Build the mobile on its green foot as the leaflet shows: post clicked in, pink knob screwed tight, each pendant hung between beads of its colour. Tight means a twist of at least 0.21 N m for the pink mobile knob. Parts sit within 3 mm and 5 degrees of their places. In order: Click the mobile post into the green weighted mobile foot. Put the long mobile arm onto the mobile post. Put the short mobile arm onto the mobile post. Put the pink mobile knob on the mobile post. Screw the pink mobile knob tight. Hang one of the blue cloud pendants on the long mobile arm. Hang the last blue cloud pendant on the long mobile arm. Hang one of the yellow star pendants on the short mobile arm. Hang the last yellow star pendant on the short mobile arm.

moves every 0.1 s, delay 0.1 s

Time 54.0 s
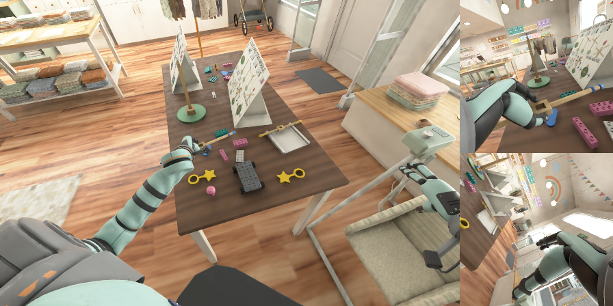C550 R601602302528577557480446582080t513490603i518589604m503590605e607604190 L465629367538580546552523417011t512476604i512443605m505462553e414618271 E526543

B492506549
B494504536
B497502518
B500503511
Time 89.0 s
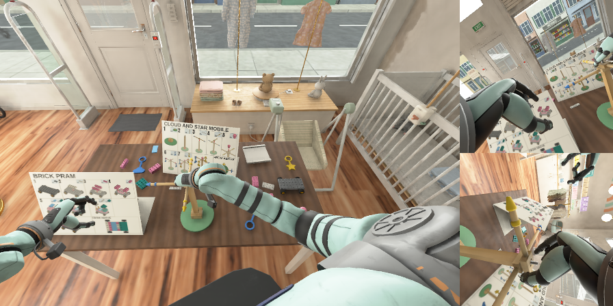C546 R462637348495579560400494499028t512511605i512568605m505536562e552619296 L402624310524590536520532407028t512489605i513433605m505463562e376587202 E475546

R501476493
R501483495
R502489497
hold
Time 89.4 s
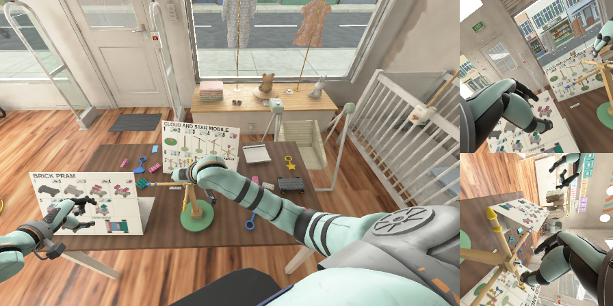C546 R462629346495579560400494499028t512511605i512568605m505536562e551618297 L402624310524590536520532407028t512489605i513433605m505463562e376587202 E475546

hold
hold
Re505494510
R500498499e515482529
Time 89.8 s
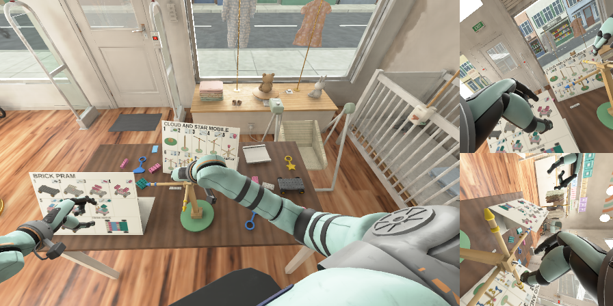C546 R462628345495580560400494499028t512511605i512568605m505536562e552617298 L402624310524590536520532407028t512489605i513433605m505463562e376587202 E475546

R501498500e520470541
R502499501500500500500e518463543
Re514459541
Re509457538
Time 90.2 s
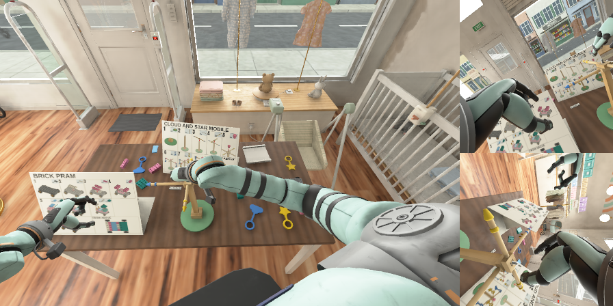C546 R462628345495579561400495499028t512511605i512568605m505536562e559603316 L402624310524590536520532407028t512489605i513433605m505463562e376587202 E475546

Re504455535
Re500459528
hold
Re499492504
